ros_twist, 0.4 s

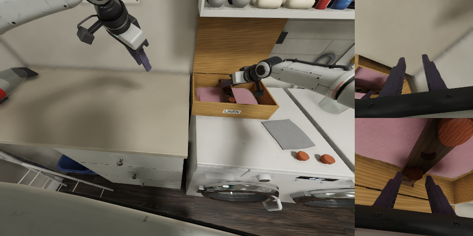R 777 -167 93, 65 24 -72, -35 94 0, 52. L 583 232 265, 52 -1 -86, 44 86 26, 37. Base. Camera 146 14 481, 64 12 -76, 18 -98 0

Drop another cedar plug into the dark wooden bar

right_twist: {linear: {x: -0.064, y: -0.030, z: 0.102}, angular: {x: -0.09, y: 0.02, z: 0.04}}
right_gripper: {position: 0.052}
left_twist: {linear: {x: 0.069, y: -0.211, z: -0.085}, angular: {x: -0.22, y: -0.15, z: 0.24}}
left_gripper: {position: 0.047}
cmd_vel: {linear: {x: 0.000, y: 0.000}, angular: {z: 0.000}}
